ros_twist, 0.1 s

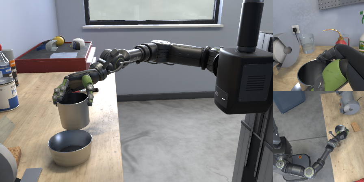R 636 117 158, 9 80 -60, 99 0 16, 75, tips 17 1 113, 25 87 113, 6 98 114, -12 93 111, -28 86 96. Camera 520 796 435, -10 -93 -35, -99 11 0

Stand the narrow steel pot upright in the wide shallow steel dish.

twist: {linear: {x: 0.013, y: 0.135, z: -0.020}, angular: {x: 0.03, y: 0.01, z: -0.03}}
gripper: {position: 0.060}
thumb: {thumb_x: 0.000, thumb_y: 0.000, thumb_z: 0.000}
index: {index_x: 0.000, index_y: 0.000, index_z: 0.000}
middle: {middle_x: 0.000, middle_y: 0.000, middle_z: 0.000}
ring: {ring_x: 0.000, ring_y: 0.000, ring_z: 0.000}
little: {little_x: 0.000, little_y: 0.000, little_z: 0.000}
